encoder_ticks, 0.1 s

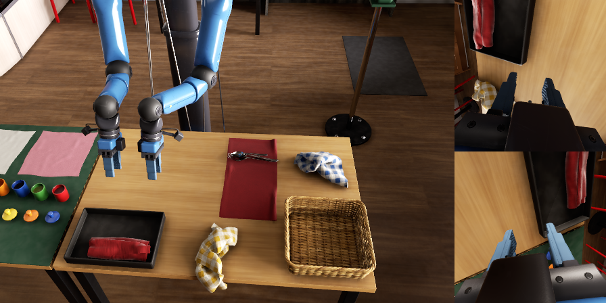R joints -16 19 92 -5 -90 -78, 609 -87 159, 38 2 -93, 93 4 38, 51. L joints -20 20 91 -8 -90 -69, 603 56 157, 37 2 -93, -93 -3 -38, 43. Torso joints 732. Base. Camera 1430 468 1156, -68 -13 -72, -16 99 -3
1870,2264,3097,1992,1028,1166,51,1816,2275,3078,1952,1024,1261,43,732,0,0,2048

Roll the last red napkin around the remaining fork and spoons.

1853,2209,3165,1994,973,1186,47,1802,2220,3145,1964,972,1270,43,732,0,0,2048
